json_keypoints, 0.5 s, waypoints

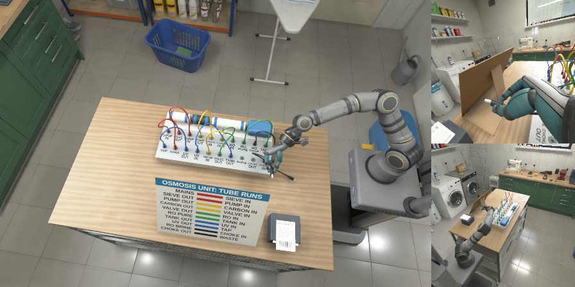R 594 162 213, -10 80 -59, 99 13 1, 1, tips 14 30 104, 13 50 105, 5 37 53. Base. Camera 770 577 1191, 6 -45 -89, -99 -16 2
{"arm": {"points": [606.3, 65.9, 283.9, 583.4, 160.4, 212.8, 604.6, 163.3, 212.9], "thumb": [14.3, 29.5, 104.3], "index": [13.1, 49.7, 104.8], "middle": [5.4, 37.4, 52.6]}, "base": [0.0, 0.0, 0.000]}

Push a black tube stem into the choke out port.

{"arm": {"points": [635.1, 101.9, 281.2, 620.7, 139.3, 167.7, 640.5, 142.0, 167.8], "thumb": [16.3, 50.3, 95.3], "index": [17.4, 29.6, 96.2], "middle": [5.4, 37.5, 52.7]}, "base": [0.0, 0.2, 0.000]}
